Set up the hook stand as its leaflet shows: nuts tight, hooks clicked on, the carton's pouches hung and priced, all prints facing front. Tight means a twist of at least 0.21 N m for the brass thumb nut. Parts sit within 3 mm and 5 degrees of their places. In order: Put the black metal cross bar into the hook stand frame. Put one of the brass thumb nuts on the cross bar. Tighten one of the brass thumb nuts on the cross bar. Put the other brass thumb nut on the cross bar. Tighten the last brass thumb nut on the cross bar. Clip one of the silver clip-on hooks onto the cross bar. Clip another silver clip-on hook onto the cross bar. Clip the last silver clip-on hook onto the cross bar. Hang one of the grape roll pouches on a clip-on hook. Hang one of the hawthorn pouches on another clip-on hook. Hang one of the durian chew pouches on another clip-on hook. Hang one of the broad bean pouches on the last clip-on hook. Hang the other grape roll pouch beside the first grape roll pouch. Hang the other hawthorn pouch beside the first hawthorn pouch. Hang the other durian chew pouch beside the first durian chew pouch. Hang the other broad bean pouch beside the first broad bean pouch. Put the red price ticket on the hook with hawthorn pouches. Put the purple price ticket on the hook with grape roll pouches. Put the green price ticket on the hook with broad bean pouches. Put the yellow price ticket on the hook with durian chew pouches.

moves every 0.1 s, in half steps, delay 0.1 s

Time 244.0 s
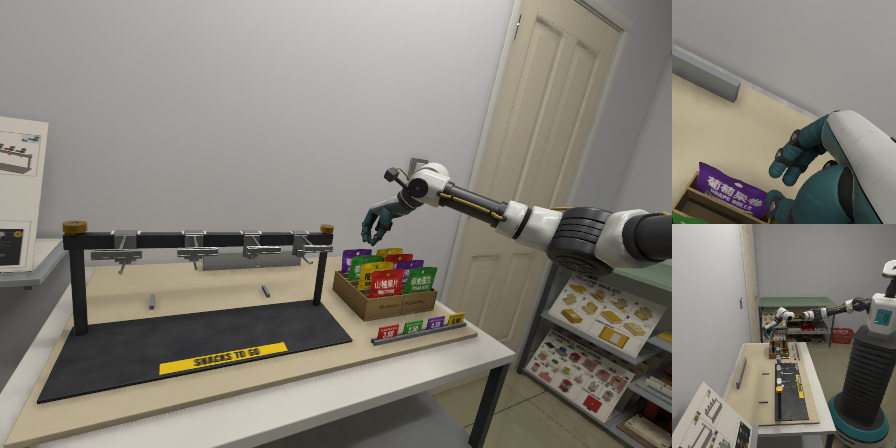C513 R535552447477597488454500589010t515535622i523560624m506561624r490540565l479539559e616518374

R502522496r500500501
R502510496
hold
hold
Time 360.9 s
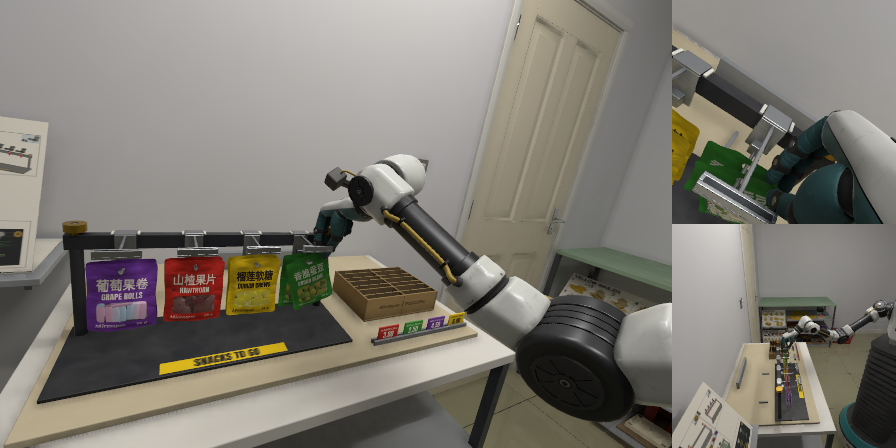C513 R504547398481598509451482585002t515537624i523554625m507554625r490543556l478542551e574538318

Rt500501500i500502500m500503500r500498504l500499503
Rr500499503
Rt500500501r500498507l501498506
Rt500499500m499501500r500500504l501499503
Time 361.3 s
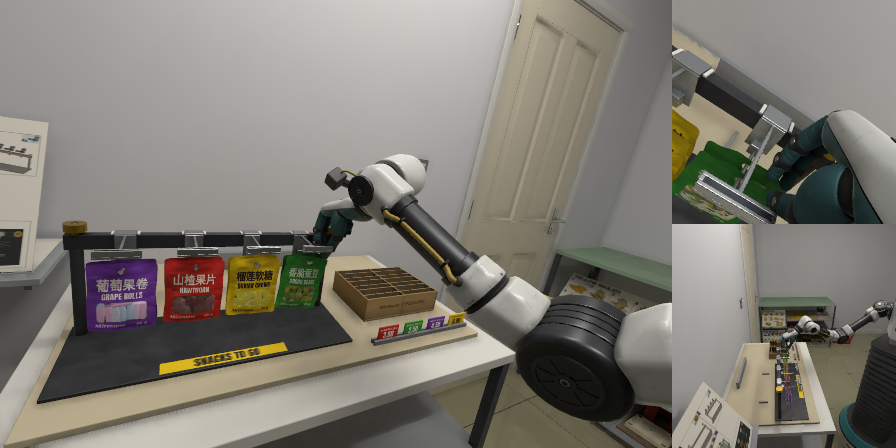C513 R504547398481598509451482585004t515537624i523556625m507557625r490542559l478541553e574538318

Rr500500504l500500503
Rr500500502l500500502
Rr500500502
hold
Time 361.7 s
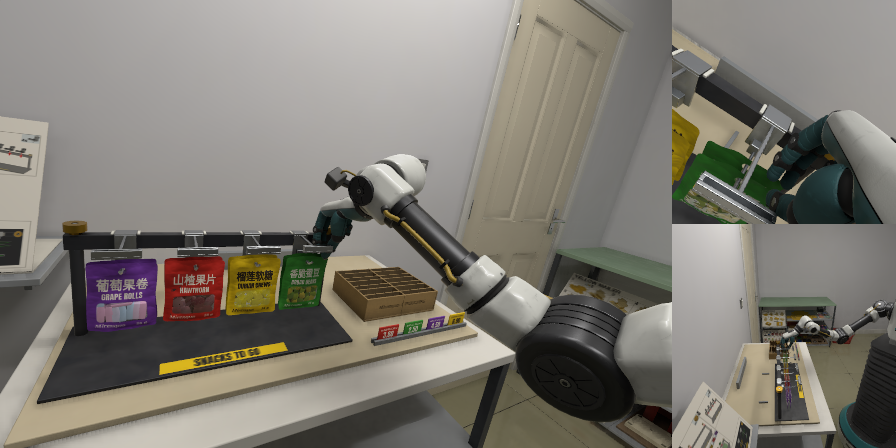C513 R504547398481598509451482585006t515537624i523557625m506557625r490541564l478540557e574538318

R501492497r500499501l501500501
R501480497r500499501
R503464498
R511446498r500500501l500499501
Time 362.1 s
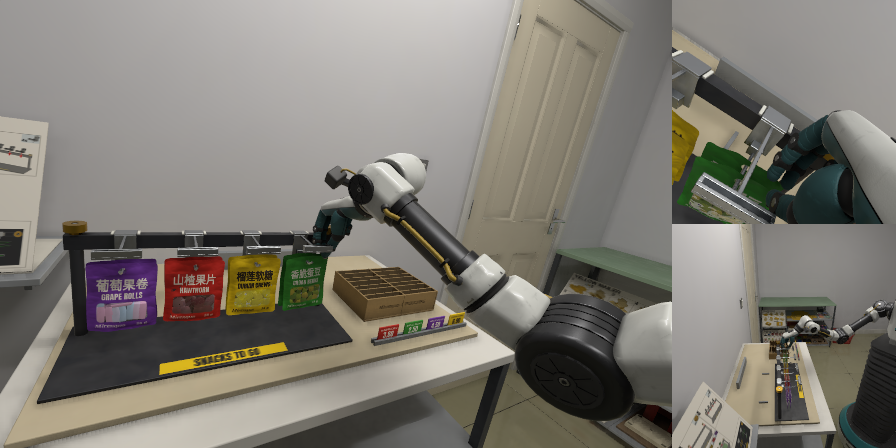C513 R504546398481598509451483585006t515536624i523557625m506558625r490540565l479540559e574537318

R521444496499502498500t500495500i500506500m500505500
R540472488497504495500
R559510480494506492500
R571546477493506490500
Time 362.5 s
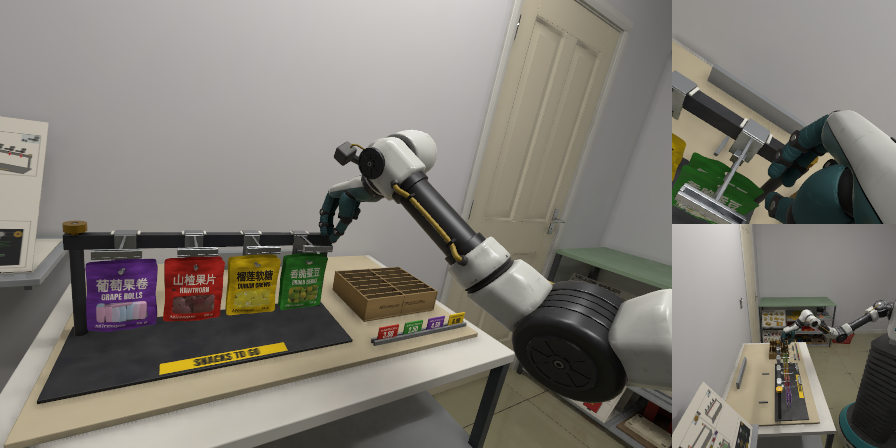C513 R508537397482598509452484586013t515533624i523561625m506561625r490540566l478539560e575535321

R577558478495506489500
R578568477495504489500
R577568478496502491500
R573570480494500492500
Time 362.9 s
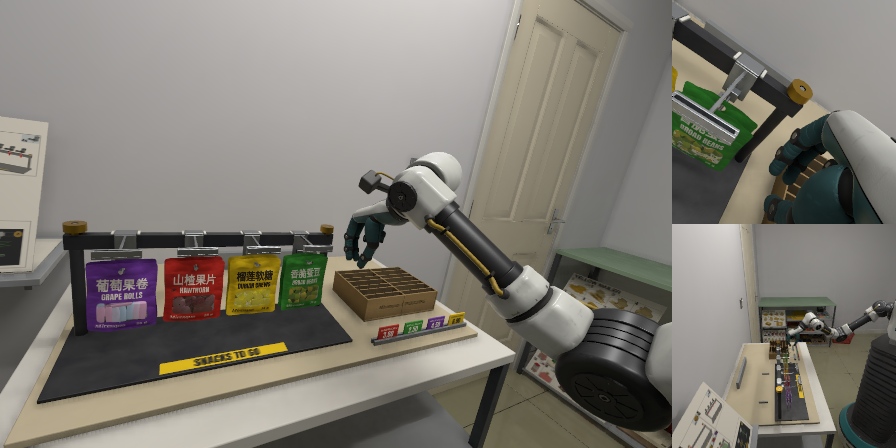C513 R523549393490599506455490589016t515532624i523563625m506562625r490540566l478539560e592543321

R572572481493500490500
R567570484493500490500
R556562487494500492500
R541546489496500493500
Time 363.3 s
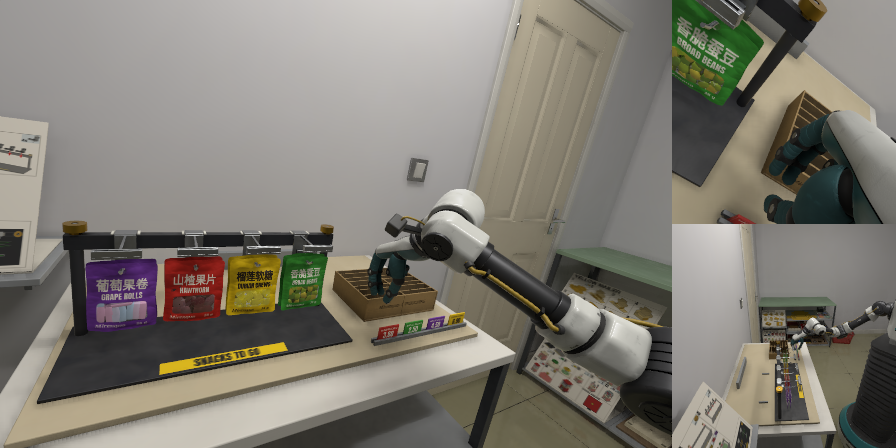C513 R538564389496600502454496589016t515532624i523563625m506562625r490540566l478539560e611545321

R524530493
hold
R503502498
hold
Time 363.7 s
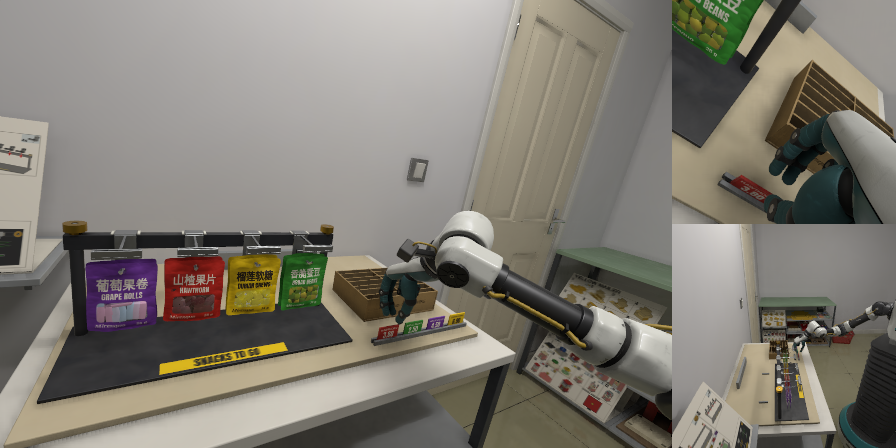C513 R544571388499600500454500589016t515532624i523563625m506562625r490540566l478539560e619544320

hold
R501512497501500497500
R502526499501502497500
R499534498
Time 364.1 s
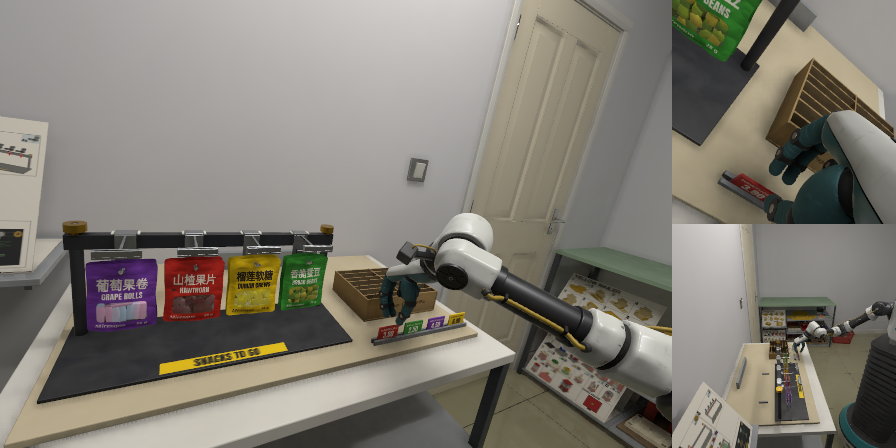C513 R544573388500600500454500589016t515532624i523563625m506562625r490540566l478539560e619545320

R499530498
R499518498
R501504497
hold
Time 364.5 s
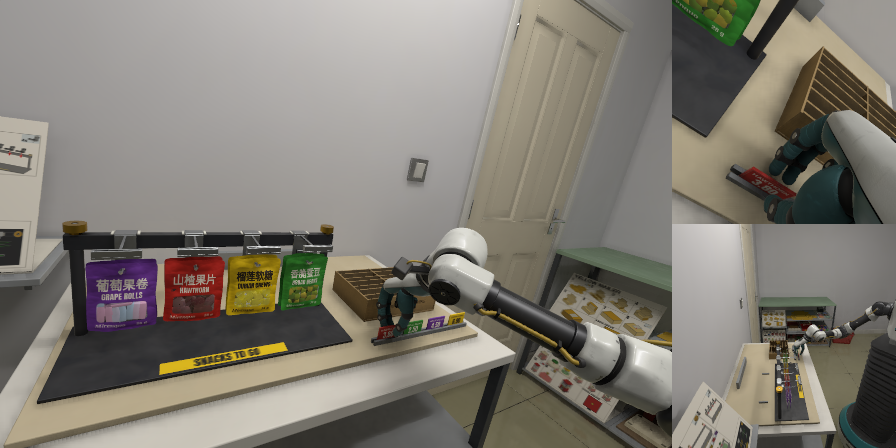C513 R544579388500600500455500589016t515532624i523563625m506562625r490540566l478539560e617548317

Rt500504501i500496501m500495500
hold
Rt500505500i500495500m500495500
Rt500506500i500493500m500494500
